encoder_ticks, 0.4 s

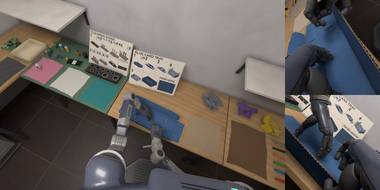R joints -39 -5 -21 94 -61 -54 71, 393 64 54, 47 9 -88, 87 15 48, 29, tips 17 16 107, 17 76 107, 6 44 75, -10 40 66, -22 39 60. L joints 14 31 -12 60 43 -99 -101, 478 151 16, 1 -2 -100, 19 98 -2, 91, tips 15 6 124, 21 -99 126, 4 -100 125, -12 -100 122, -28 -99 105. Torso joints 600. Base. Camera 96 121 1004, 50 7 -86, 21 -98 5
1609,1991,1809,3123,1358,1437,2852,29,17,16,107,17,76,107,6,44,75,-10,40,66,-22,39,60,2203,2406,1916,2733,2541,919,896,91,15,6,124,21,-99,126,4,-100,125,-12,-100,122,-28,-99,105,600,0,0,2048

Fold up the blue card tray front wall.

1637,2015,1841,3119,1409,1476,2790,25,16,18,105,16,76,107,5,44,75,-10,40,66,-21,39,60,2199,2405,1911,2706,2529,939,889,89,14,3,125,21,-99,126,3,-102,127,-12,-100,122,-27,-100,104,599,0,0,2048
